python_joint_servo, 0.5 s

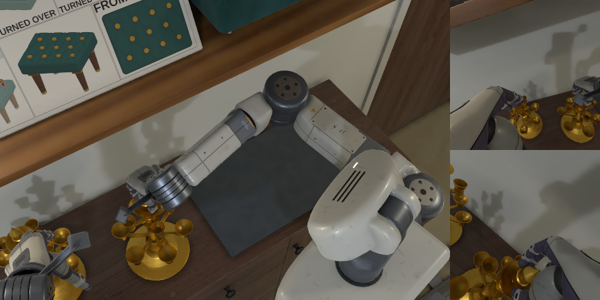R joints 99 -2 -93 92 62 -92 97, 514 133 295, 1 -1 -100, 100 -7 1, 33, tips 15 23 125, 24 71 126, 6 70 125, -10 41 65, -21 40 59. L joints 85 85 -34 113 105 -95 41, 400 361 521, 0 -34 -94, -100 0 0, 96, tips 15 12 123, 21 -106 124, 4 -106 125, -13 -107 122, -28 -104 102. Torso joints 750. Base. Camera -28 391 1351, 41 -39 -83, -68 -73 1
right.servo_j([1.733, -0.033, -1.618, 1.599, 1.086, -1.607, 1.701])
right.gripper.move(0.033)
right.move_thumb(0.015, 0.023, 0.125)
right.move_index(0.024, 0.071, 0.126)
right.move_middle(0.006, 0.070, 0.125)
right.move_ring(-0.010, 0.041, 0.065)
right.move_little(-0.021, 0.040, 0.059)
left.servo_j([1.479, 1.475, -0.590, 1.968, 1.839, -1.664, 0.721])
left.gripper.move(0.096)
left.move_thumb(0.015, 0.012, 0.123)
left.move_index(0.021, -0.106, 0.124)
left.move_middle(0.004, -0.106, 0.125)
left.move_ring(-0.013, -0.107, 0.122)
left.move_little(-0.028, -0.104, 0.102)
torso.move(0.750)
base.move(0.000, 0.000, 0.000)

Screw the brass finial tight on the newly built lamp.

right.servo_j([1.675, 0.182, -1.566, 1.684, 1.204, -1.128, 0.854])
right.move_ring(-0.010, 0.041, 0.066)
left.servo_j([1.480, 1.475, -0.589, 1.966, 1.839, -1.667, 0.719])
torso.move(0.749)
